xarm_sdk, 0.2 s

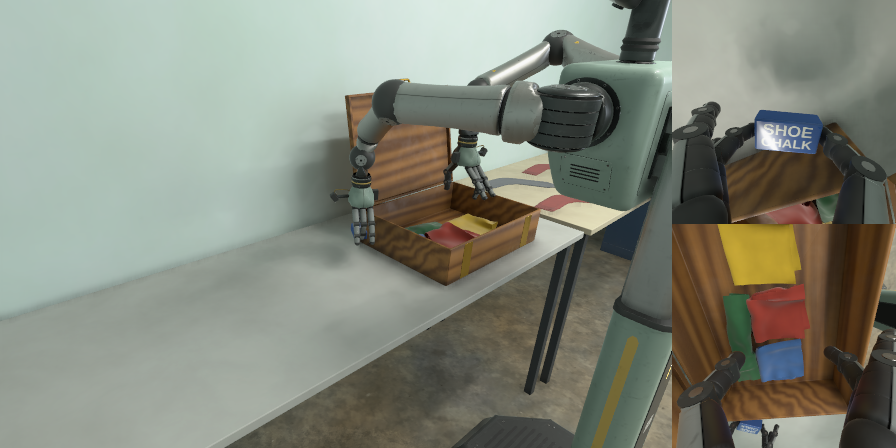R 502 -126 199, 0 0 -100, -100 3 0, 92, tips 0 -55 145, 23 101 130, 0 54 146, -23 103 129. L 641 188 96, -1 0 -100, 85 -52 -1, 65, tips 0 46 145, 23 -78 145, 0 -37 147, -23 -78 145. Base. Camera -290 1080 684, 70 -59 -41, -64 -77 2
right.set_servo_cartesian([502.1, -125.9, 199.4, 179.8, 0.2, -91.8])
right.set_gripper_position(618)
right.move_thumb(0.0, -55.4, 145.4)
right.move_index(23.0, 101.4, 130.3)
right.move_middle(0.0, 54.1, 146.3)
right.move_ring(-23.0, 103.1, 128.6)
left.set_servo_cartesian([641.4, 188.3, 95.5, -179.6, 0.1, 58.7])
left.set_gripper_position(436)
left.move_thumb(0.0, 45.6, 145.2)
left.move_index(23.0, -77.9, 145.3)
left.move_middle(0.0, -36.8, 146.5)
left.move_ring(-23.0, -78.4, 144.7)
base.move(0.0, 0.0, 0.0)

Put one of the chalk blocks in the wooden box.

right.set_servo_cartesian([503.0, -130.3, 199.7, 179.8, 0.2, -91.8])
right.set_gripper_position(623)
right.move_thumb(0.0, -55.4, 145.3)
right.move_index(23.0, 102.3, 129.6)
right.move_middle(0.0, 54.2, 146.2)
right.move_ring(-23.0, 103.3, 128.7)
left.set_servo_cartesian([629.0, 184.6, 127.6, -179.6, 0.2, 56.6])
left.set_gripper_position(337)
left.move_thumb(0.0, 33.4, 144.4)
left.move_index(23.0, -78.3, 145.0)
left.move_middle(0.0, -19.7, 143.5)
left.move_ring(-23.0, -78.8, 144.7)
base.move(0.1, 0.1, 0.0)
